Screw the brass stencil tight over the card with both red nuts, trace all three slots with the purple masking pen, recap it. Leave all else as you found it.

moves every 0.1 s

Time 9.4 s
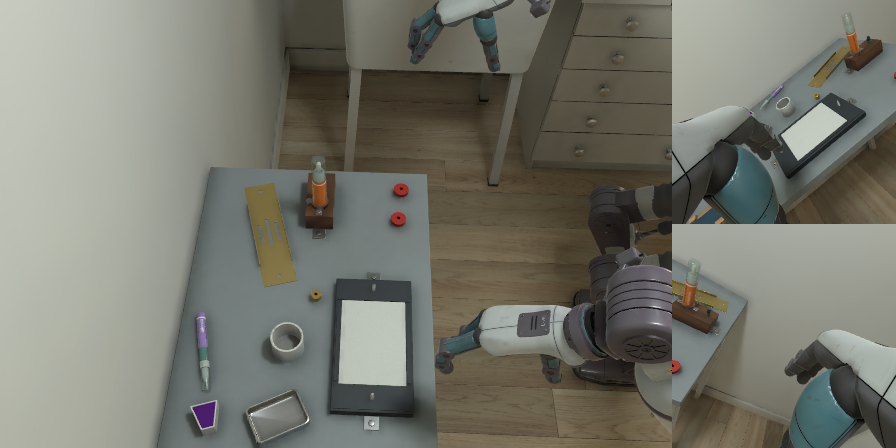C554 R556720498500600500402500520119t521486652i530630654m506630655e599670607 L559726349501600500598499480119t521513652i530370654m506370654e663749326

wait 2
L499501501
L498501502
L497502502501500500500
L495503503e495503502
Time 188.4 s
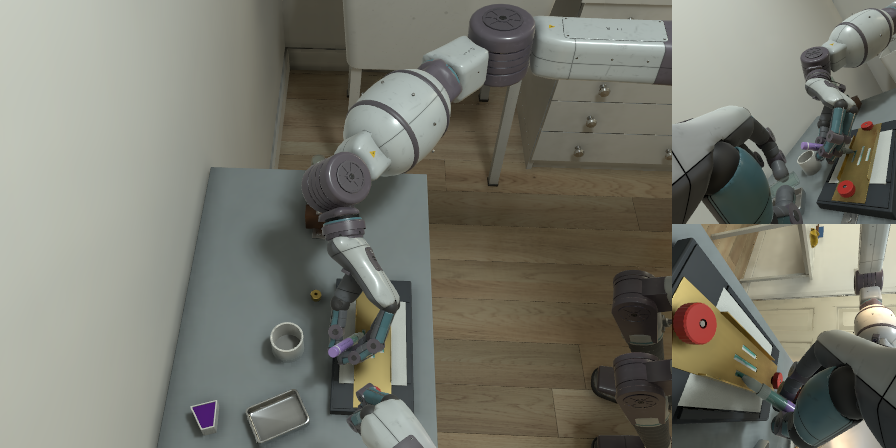C554 R505748366458564436584500445002t521547653i530570655m506569655e575712498 L514733328472588538554547430000t529458633i530430635m509444578e649696256

R500500501501500500500
hold
hold
hold
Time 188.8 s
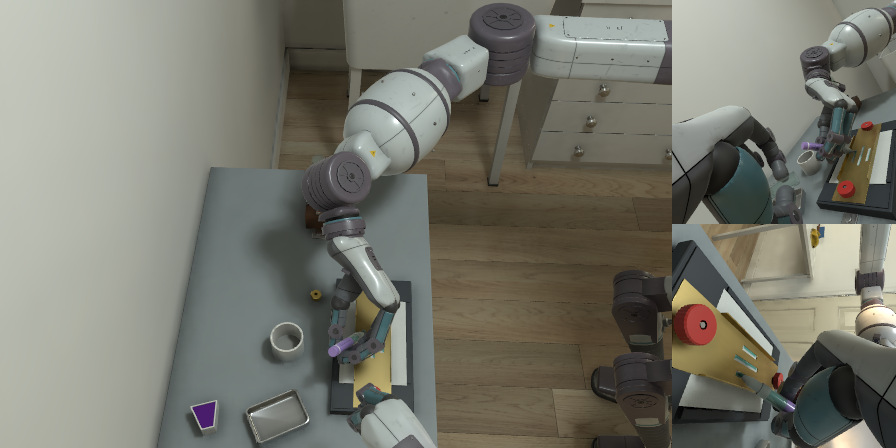C554 R505748366458564436584500445002t521547653i530570655m506569655e575712498 L514733328472588538554547430000t529458634i530430635m509444578e649696256

Rt500503500i500497500m500497500
Rt500502500m500499500
Rt500505498i500496498m500498499 Lt502480489i500516491
Rt501509497i499494498
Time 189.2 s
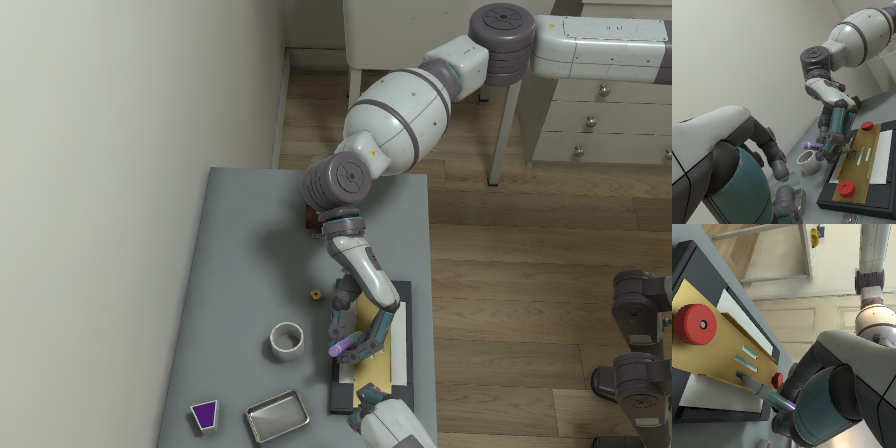C554 R505748366458564436584500445000t521549653i530567654m506568654e575712498 L514733328472588538554547430000t528458633i531430635m509444578e649696256

Rt501511496i499494497m500497498
Rt501509497
hold
Ri500494498
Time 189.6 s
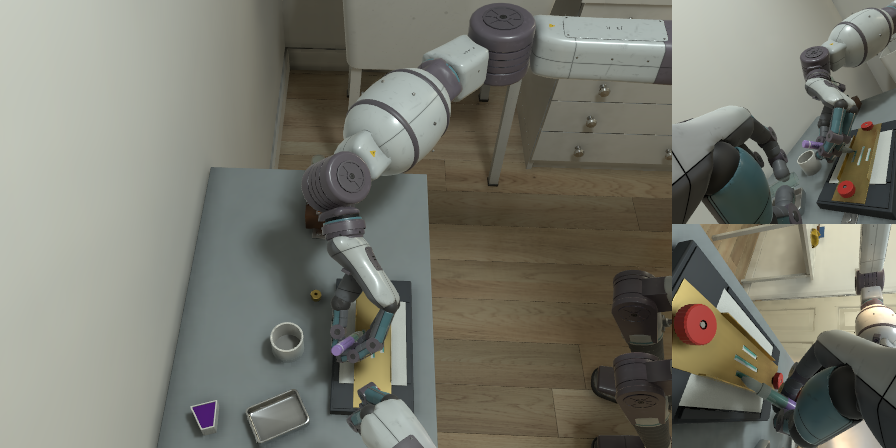C554 R505748366458564436584500445000t521552652i529567654m506567653e575712498 L514733328472588538554547430000t528458633i531430635m509444578e649696256

Rt502507498
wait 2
R500498500
R500497500
R500495500
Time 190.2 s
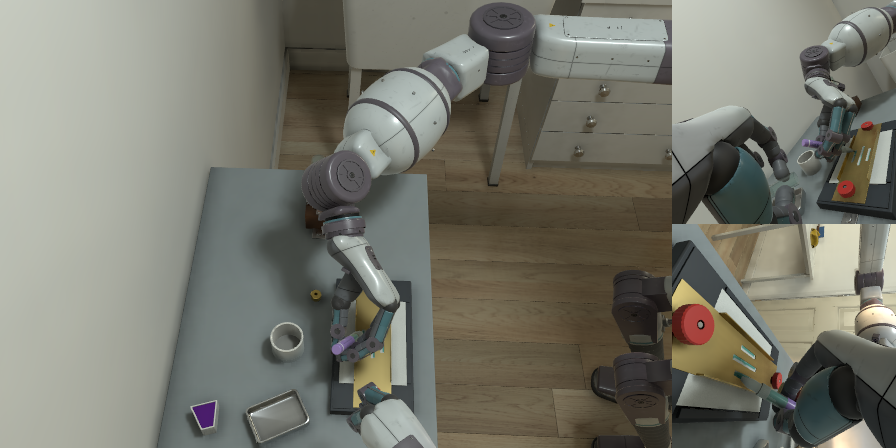C554 R505747366458564436584500445000t521552652i530567654m506566653e575711498 L514733328472588538554547430000t528458633i531430635m509444578e649696256

R500494500
R500494500
R500496500
hold
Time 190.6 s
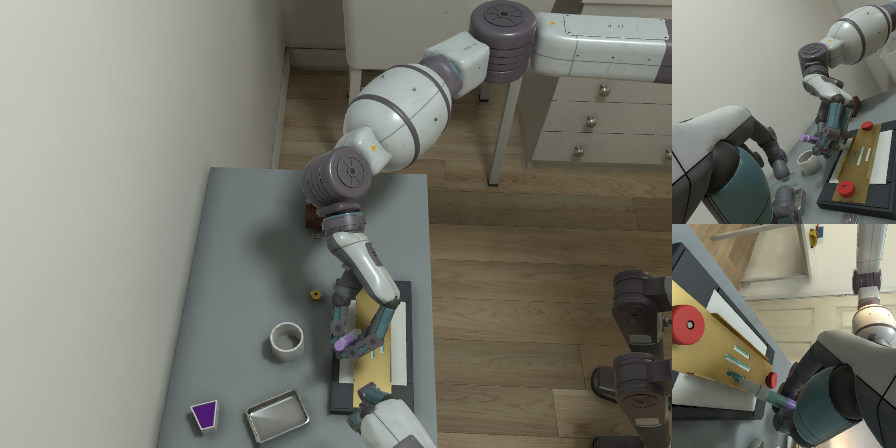C554 R505745366458564436584500445000t521552652i530567654m506566653e575710498 L514733328472588538554547430000t528458633i531430635m509444578e649696256

hold
hold
R500498500
R500496500501500499500
R501493501505500497500
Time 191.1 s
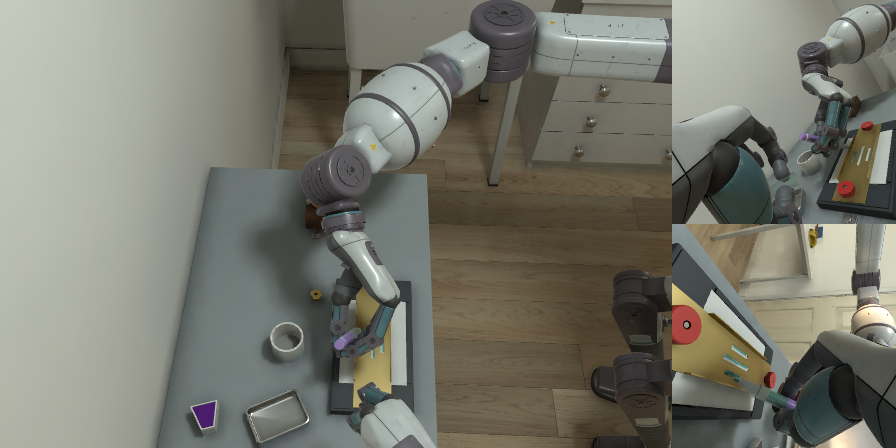C554 R505744366458565436584500445000t521552652i530567654m506566653e575709498 L514733328472588538554547430000t528458633i531430635m509444578e649696256

R501491501509500494500
R502489500513500491500
R502491501516500489500
R502491501518500489500
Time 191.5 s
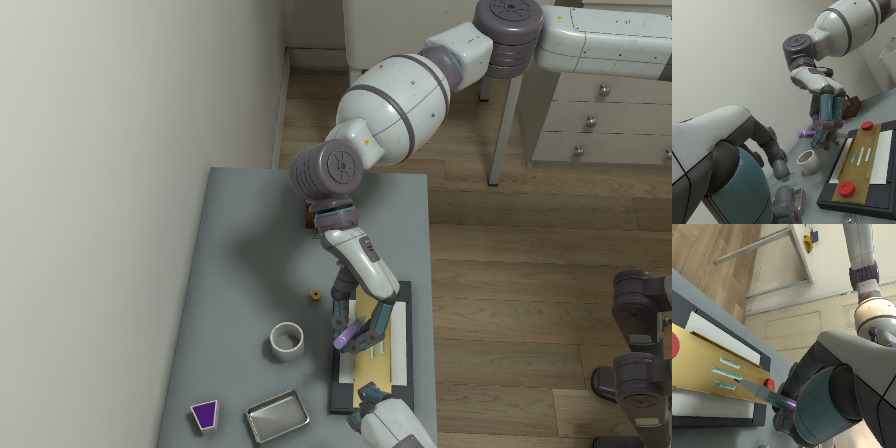C554 R506741368467579449583499445000t521552652i530567654m506566653e574699488 L514733328472588537554547430000t528458633i531430635m509444578e649696256

R501492501518500489500
R501492501518500488500
R501493502518500488500
R502494503516502489500
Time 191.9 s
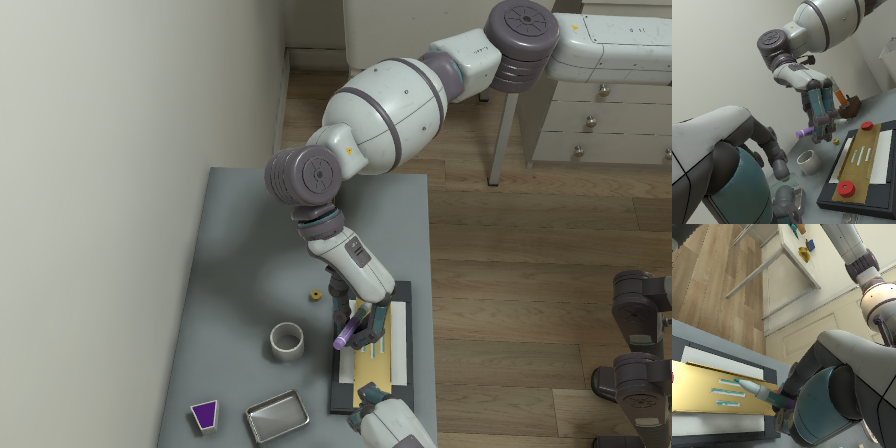C554 R507738370482594471583499445000t521552652i530567654m506566653e575690469 L514733328472588537554547430000t528458633i531430635m509444578e649696256

R503496507514505491500
R505498514510511493500
R506500521506516494500
R506502526503519495500e497498551
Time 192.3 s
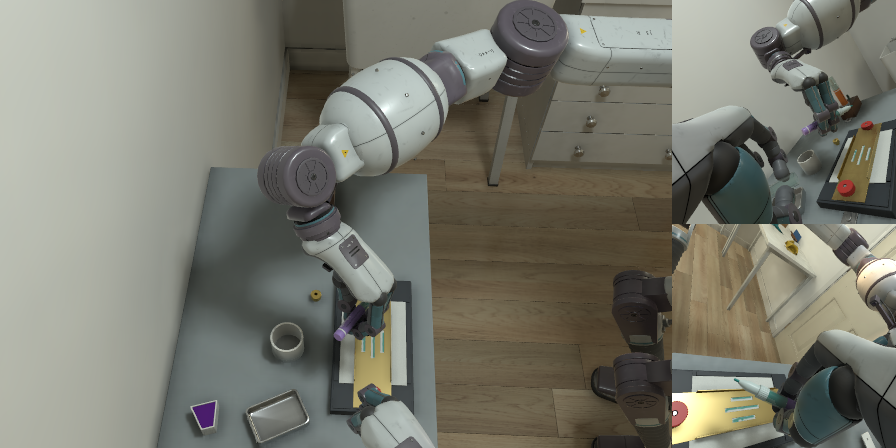C554 R509737376491599488574499433000t521552652i530567654m506566653e575686468 L514733328472588538554547430000t528458633i531430635m509444578e649696256

R506503527502520496500e499502556
R506503526502520497500e501500553
R507502525501520497500e504496551
R507502525501520496500e507492547
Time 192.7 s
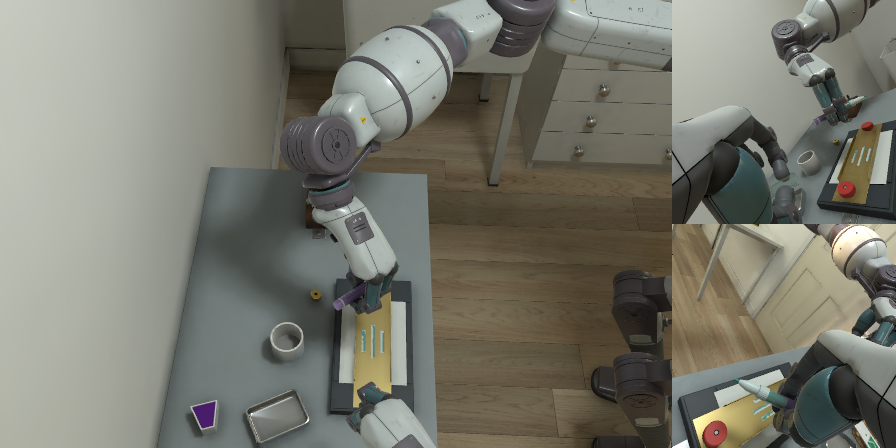C554 R512738387492600494551499414000t521552652i530567654m506566653e576685491 L514733328472588538554547430000t528458633i531430635m509444578e649695256

R507503526501521496500
R506503526501521496500
R506502526501520497500t501506498i500493498m500500501
R507504526501519497500
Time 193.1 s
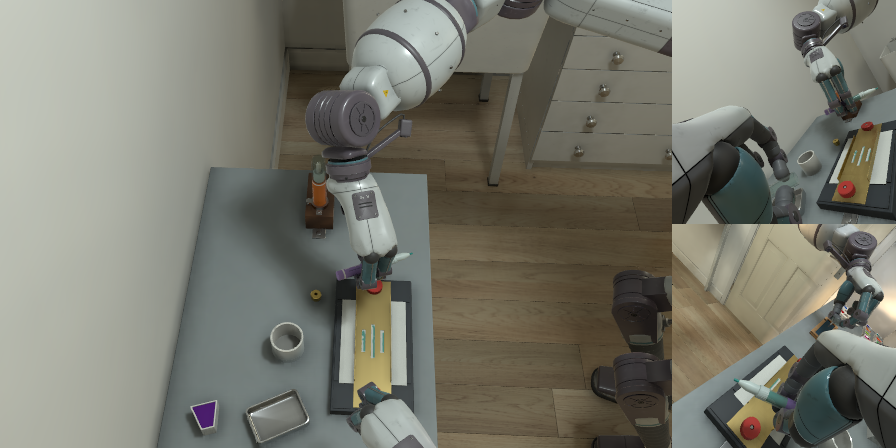C554 R515740398496600498522499402000t521552652i530567654m506566653e580680509 L514733328472588538554547430000t528458633i531430635m509444578e649696256

R506504526501519497500
R505508526501516497500t502507498m500498499
R504511525501511497500
R502518525500506498500
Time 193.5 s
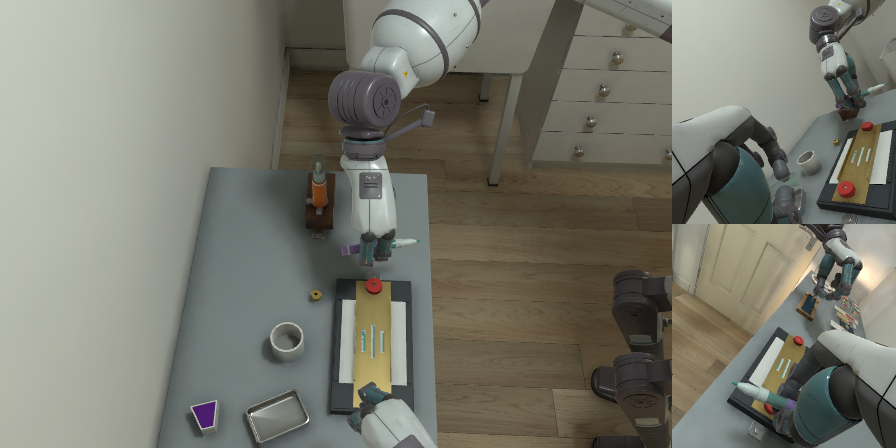C554 R517743409500600500498500400000t521552652i530567654m506566654e585676521 L514733328472588538554547430000t528458633i531430635m509444578e649696256

R501522525500502500500
R501524524
R501522522
R501516517
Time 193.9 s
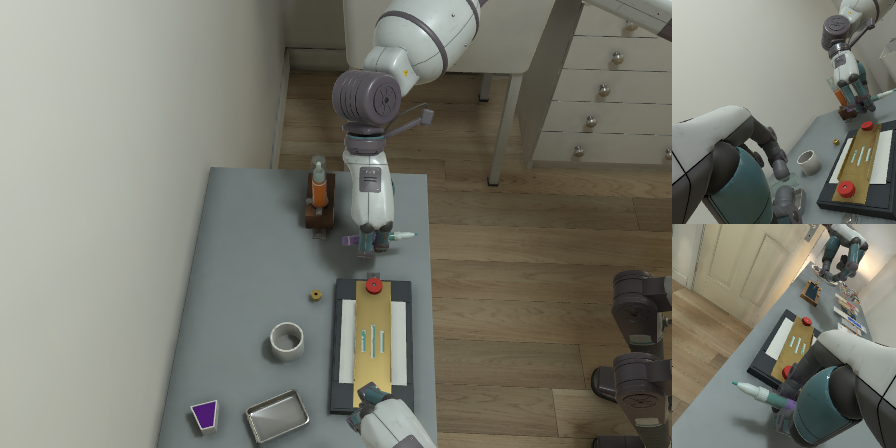C554 R518753420500600500496500400000t521552652i530567654m506565654e588680530 L514733328472588538554547430000t528458633i531430635m509444578e649696256

R500510511
R500505505
hold
hold
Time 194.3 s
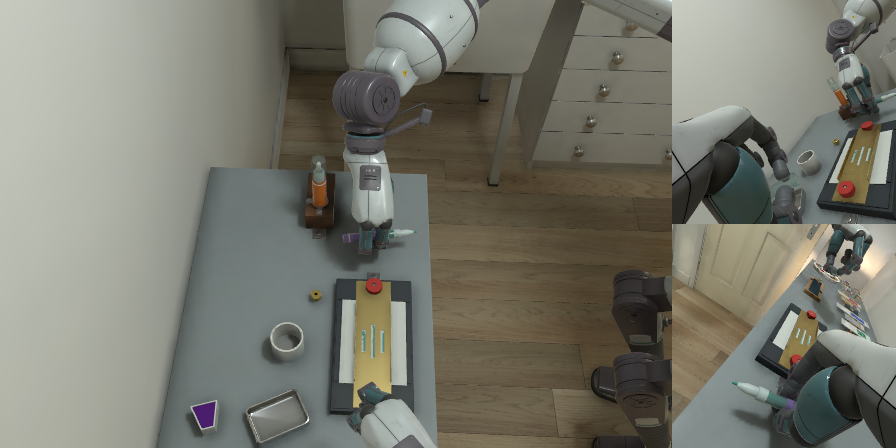C554 R518756423500600500496500400000t521552652i530567654m506565654e589682532 L514733328472588538554547430000t528458633i531430635m509444578e649696256

hold
R500501500
R500503500
R500506500
R500507499
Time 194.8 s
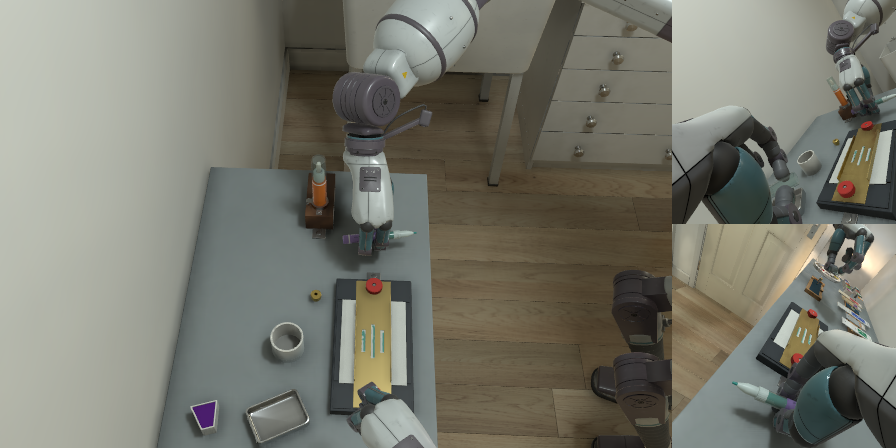C554 R518757423500600500496500400000t521552652i530567654m506565654e589683532 L514733328472588538554547430000t528458633i531430635m509444578e649696256

R500506499
R500504500
hold
hold
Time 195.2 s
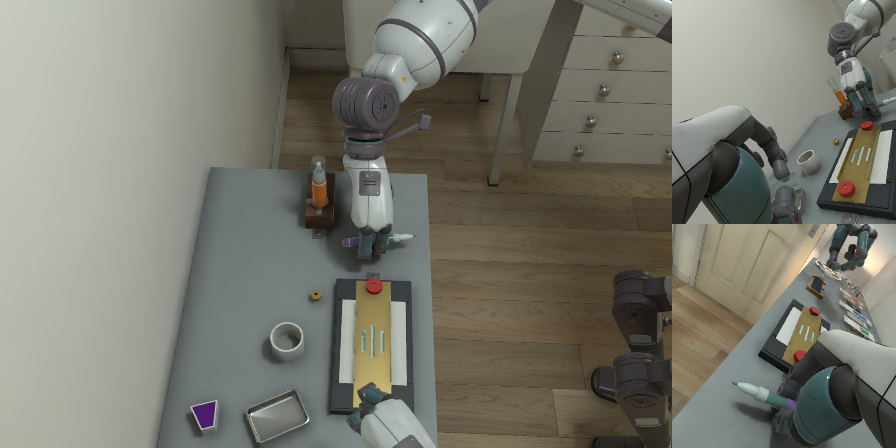C554 R518759423500600500496500400000t521552652i530567654m506565654e588684532 L514733328472588538554547430000t528458633i531430635m509444578e649696256

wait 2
R500501500
hold
R500502500
Lt503480488i499516492
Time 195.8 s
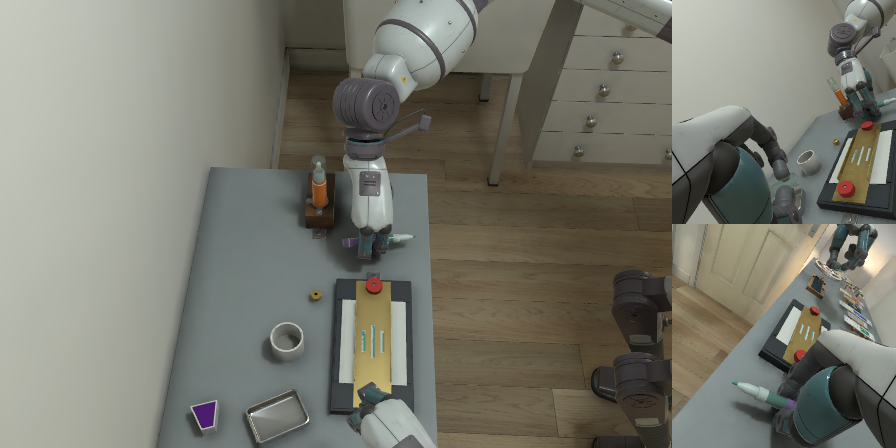C554 R518759423500600500496500400000t521552652i530567654m506565654e588684532 L514733328472588538554547430000t528458633i531430635m509444578e649696256

hold
hold
hold
R500501500
hold
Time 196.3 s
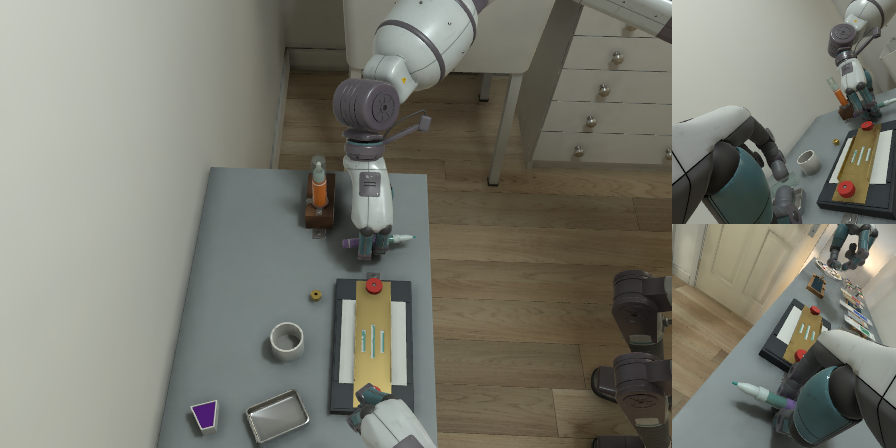C554 R518759423500600500496500400000t521552652i530567654m506565654e588684532 L514733328472588538554547430000t528458633i530430635m509444578e649696256

R500502500
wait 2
R500501500t502503499i500497499
R501500500500501500500t501500500i500499500m500499500
Rt500499500i500501500m500501500
hold
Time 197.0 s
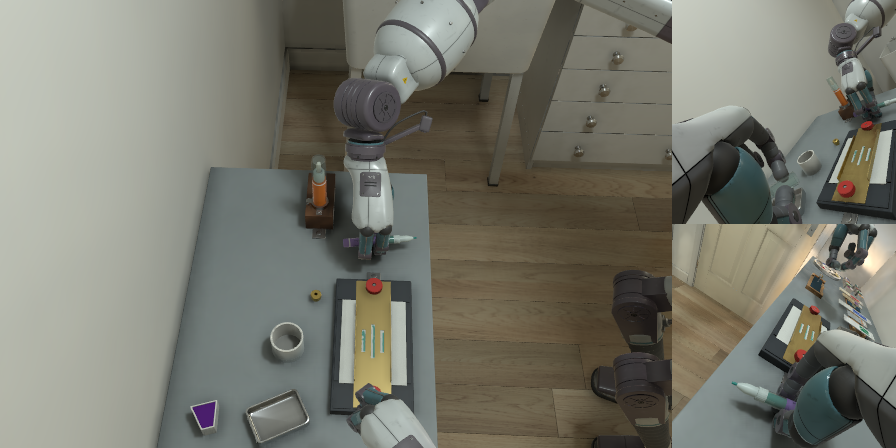C554 R518759423500600500495500400000t521550652i530567655m506565654e589684532 L514733328472588538554547430000t528458633i530430635m509444578e649696256

Rt500499500i500501500m500502500
Ri500501500m500502500
Rt500496500i500504500m500504500
Rm500503500
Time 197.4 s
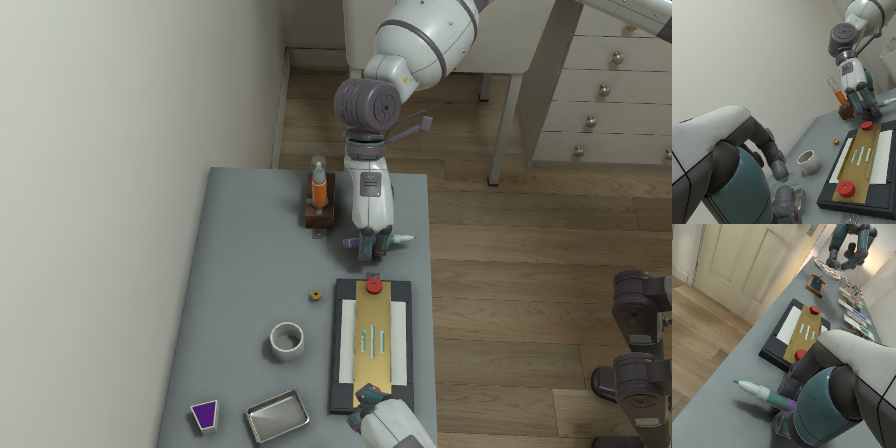C554 R518759423500600500495500400000t521549652i530569654m506568654e589684532 L514733328472588538554547430000t528458633i530430635m509444578e649696256

Rt500496500
Rt500497500m500501500
Rt501494500i500503500m500503500
Rt501494501
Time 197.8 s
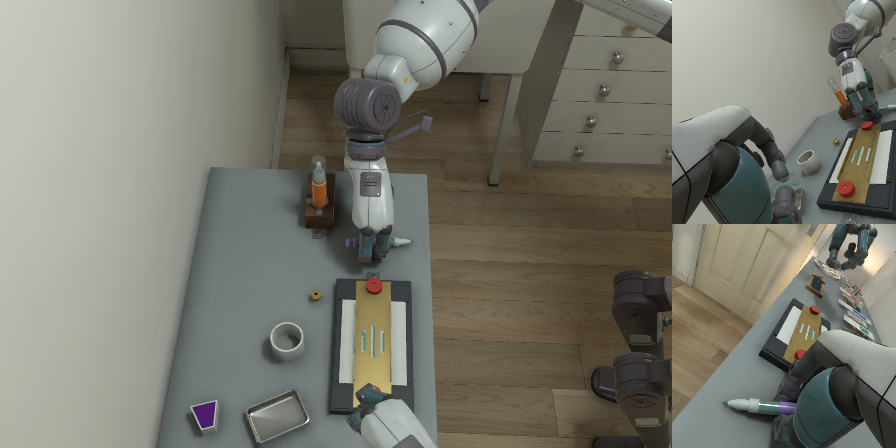C554 R518759423500600500495500400007t521545652i530572654m506571654e589684532 L514733328472588538554547430000t528458633i530430635m509444578e649696256

Rt501492501i500505500m500505501
Rt501493501
Rt501492501i500503501m500505501
Rt500493500i500502500m500503500
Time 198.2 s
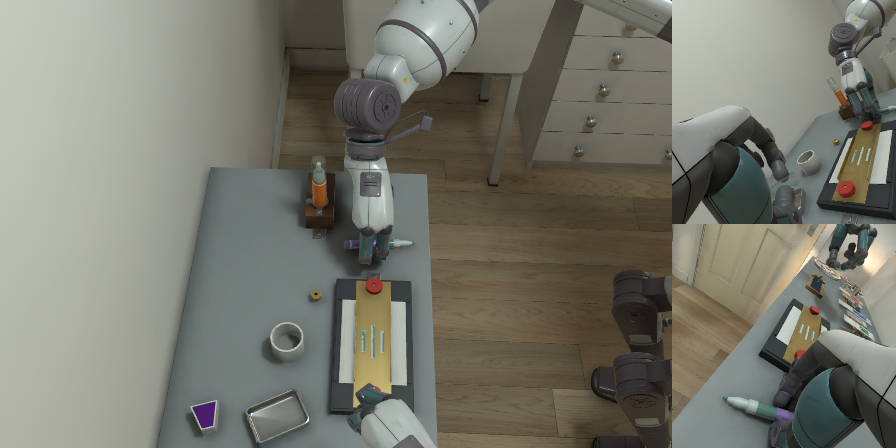C554 R518759423500600500496500400019t522537653i530577655m506576655e589684532 L514733328472588538554547430000t528458633i530430635m509444578e649696256

hold
hold
Rt500499501
Rt500501501
hold
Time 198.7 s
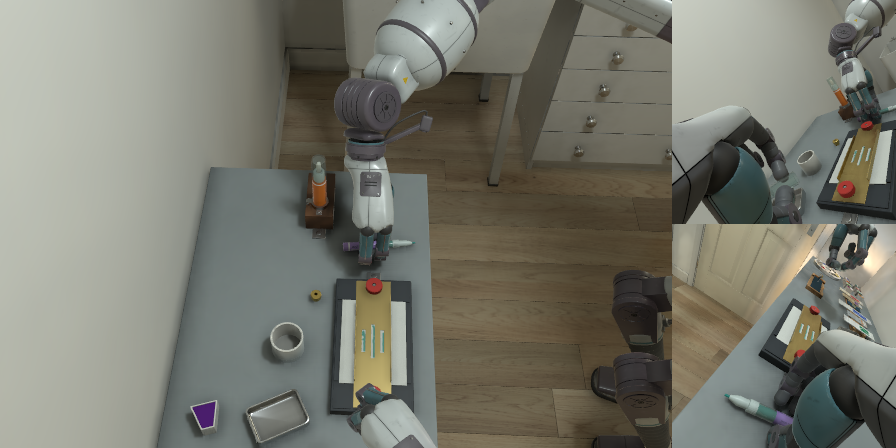C554 R518759423500600500495500400024t522534653i530578654m506578654e589684532 L514733328472588538554547430000t528458633i530430635m509444578e649696256

Rt500502500
Rm500499500
R499501501t500506500i500496500m500495500
hold
Rt499506500i500496500m500495500
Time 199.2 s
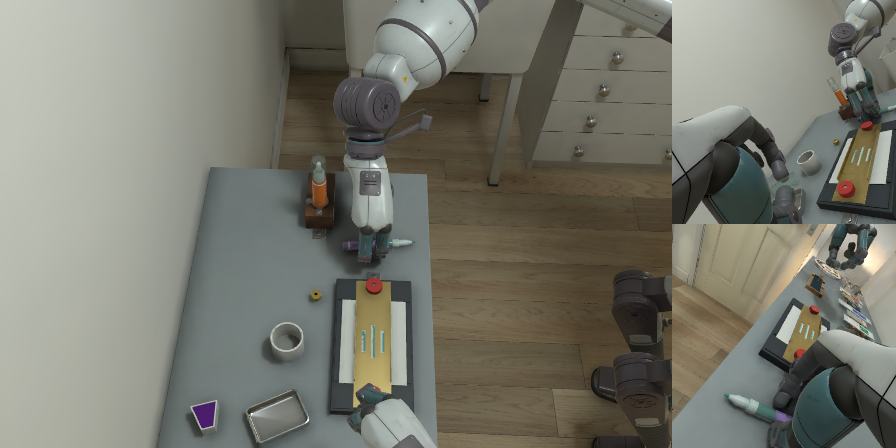C554 R518759423500600500495500400016t522538654i530575654m506574654e589684532 L514733328472588538554547430000t528458633i530430635m509444578e649696256

Rt499506499i500496500m500495500
Rt499507499i500496500m500495500
Rt500502499i500496500m500500499
Ri500496500m500501499
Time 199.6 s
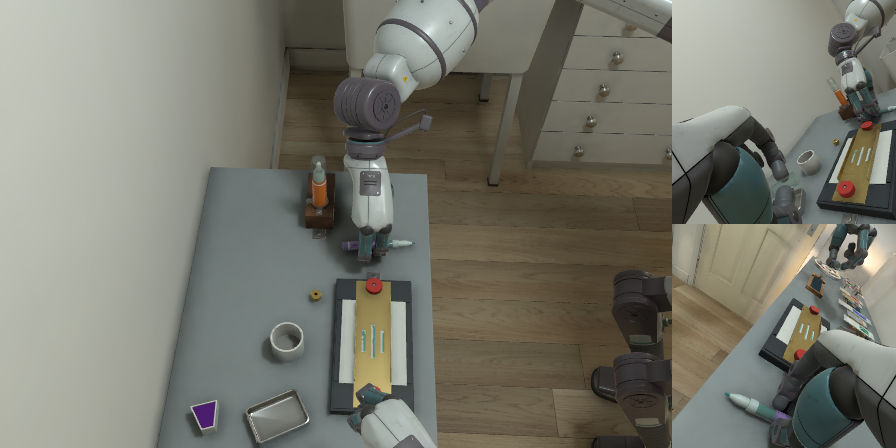C554 R518759423500600500496500400011t521540654i530570655m506573655e589684532 L514733328472588538554547430000t528458633i530430635m509444578e649696256

Ri500496500
Rt500506499i499498499m500497499
Rt501513497i499494498m500495499
Rt502520494i499490496m500493498
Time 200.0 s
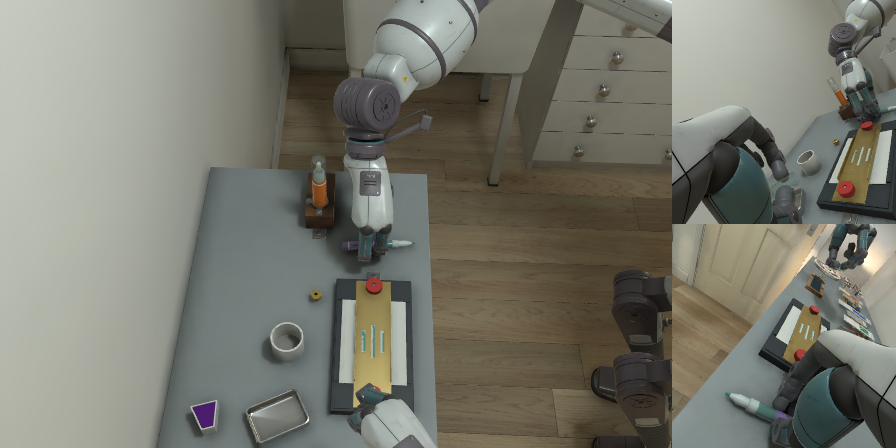C554 R518759423500600500496500400009t521541653i530569655m506572655e589684532 L514733328472588538554547430000t528458633i530430635m509444578e649696256

Rt502518495i500491496m500494498
Rt502516495
hold
hold
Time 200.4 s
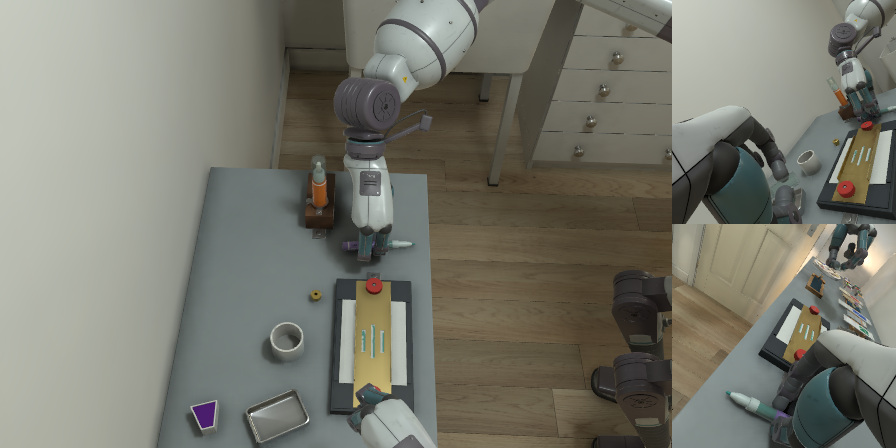C554 R518759423500600500496500400008t522542653i530569654m506572655e589684532 L514733328472588538554547430000t528458633i530430635m509444578e649696256

R500498500t501515495
R500495500
R499489499t501514496i499492497
R500483495t501513496
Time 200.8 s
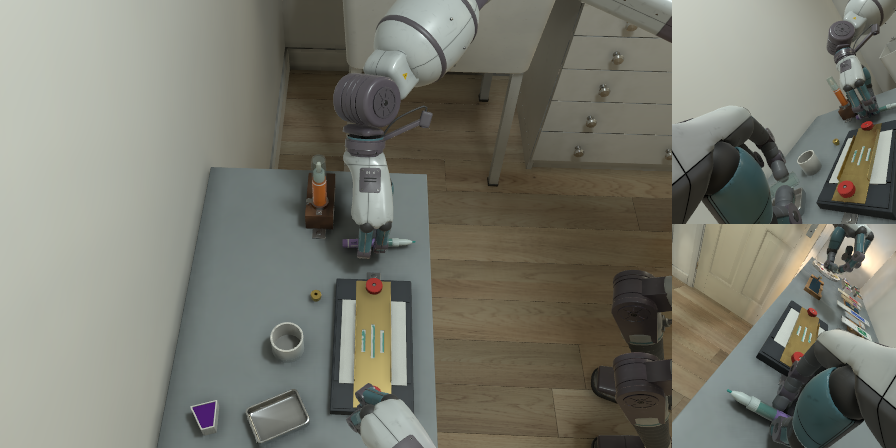C554 R518756423500600500495500400008t522542653i529570654m505572655e589683532 L514733328472588538554547430000t528458633i530430635m509444578e649696256

R500480486m501495498 Lt502480488i501515492
R500481477t501512497i500493498
R500484470
R500487465t500512497m500496498
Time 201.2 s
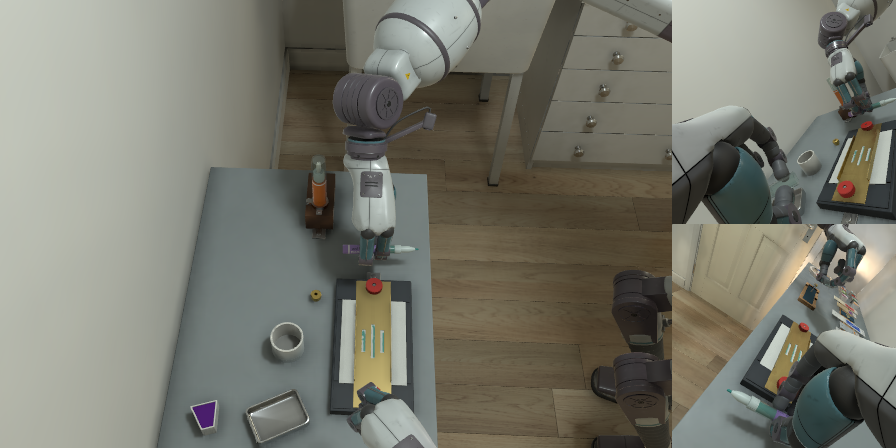C554 R518748412500600500495500400008t522542653i529570654m506571655e587678526 L514733328472588537554547430000t528458633i531430635m509444578e649696256

R500492462
R501497460500499500500
R501501459
R500502460t500511496
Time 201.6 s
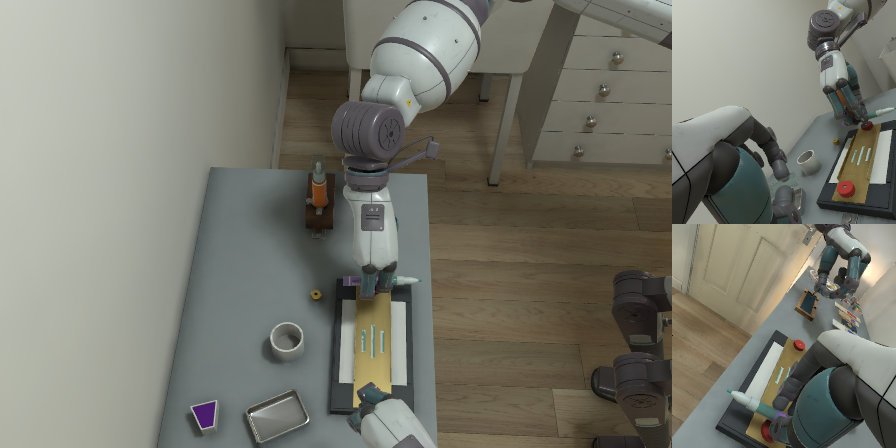C554 R518747395500600500496500400008t522542653i529570654m506572654e582677512 L514733328472588537554547430000t528458633i531430635m509444578e649696256

R500504465500500500500
R500506471
R501506480
R500504489
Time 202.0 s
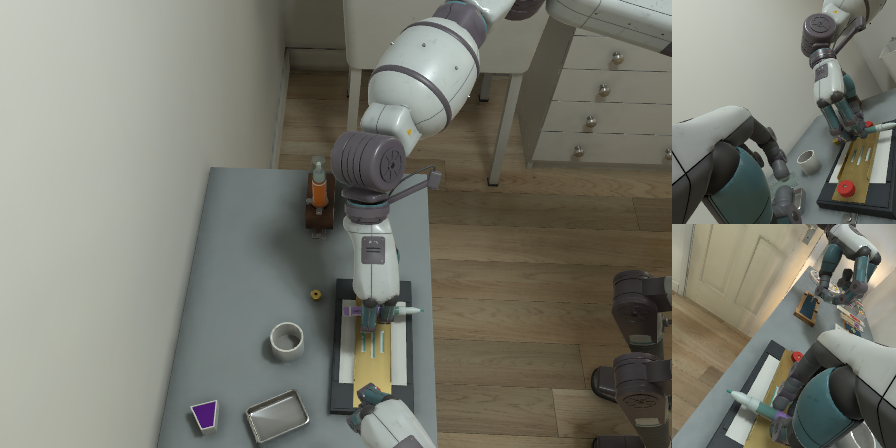C554 R518749384501600501497501400008t522542653i529570654m506571654e579678501 L514733328472588538554547430000t528458633i531430635m509444578e649696256

R500502496
hold
hold
hold
R499501500
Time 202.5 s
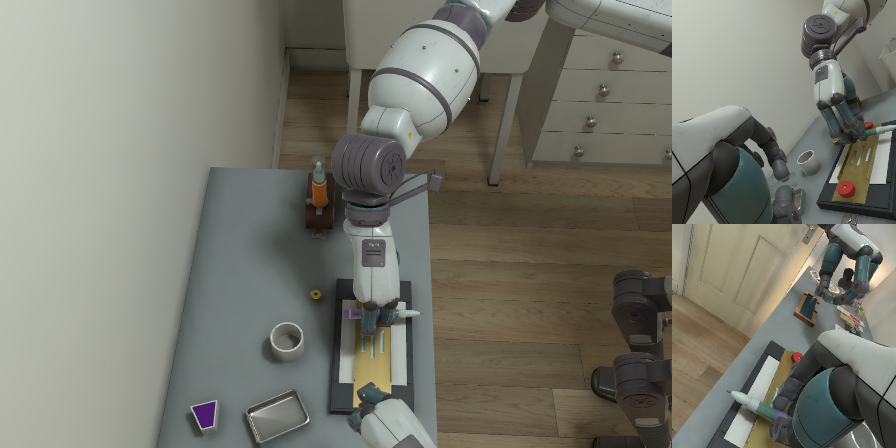C554 R518750383500600500496500400008t522542653i529570654m506571654e579678501 L514733328472588538554547430000t528458633i531430635m509444578e649696256

R498503499
R498505499499500500500
R498505500
R499504501
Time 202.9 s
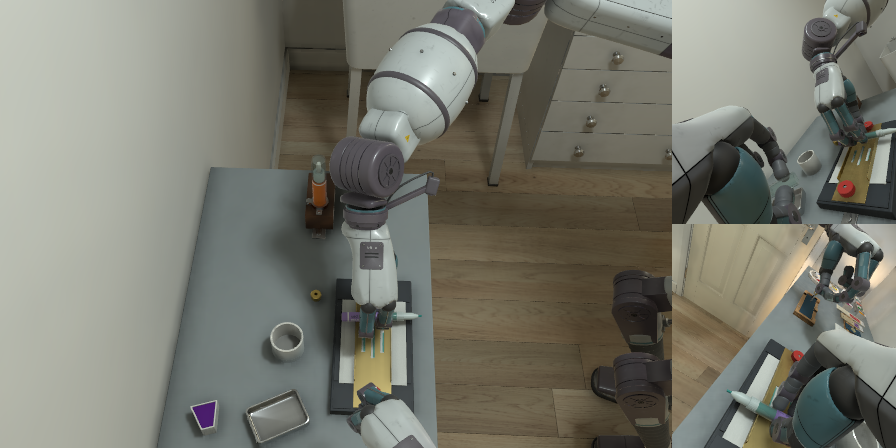C554 R517751383500600500496500400008t522542653i529570654m506571654e578680501 L514733328472588538554547430000t528458633i531430635m509444578e649696256

R500503500
hold
hold
R500501500
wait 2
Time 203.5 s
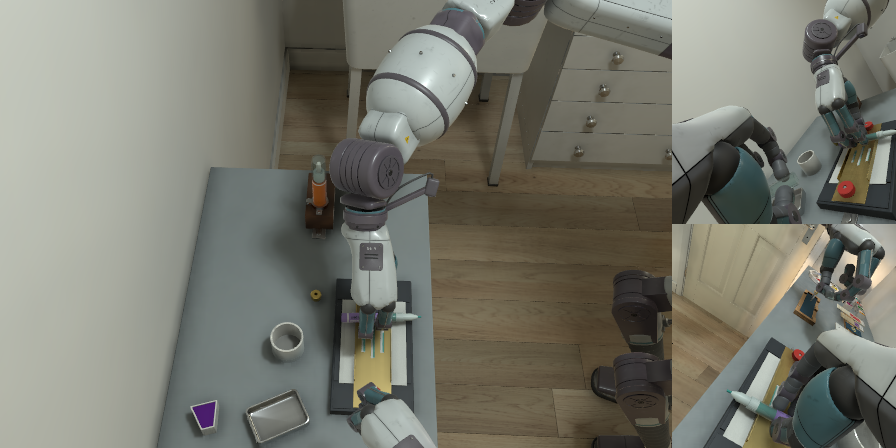C554 R517752383500600500496500400008t521542653i529570654m506571654e578680501 L514733328472588538554547430000t528458633i531430635m509444578e649696256

hold
Rt500505499i500497499m500498499
R500501500501500501500t500499500i500499500m500499500
R500501501i500501500m500501500
R500502502
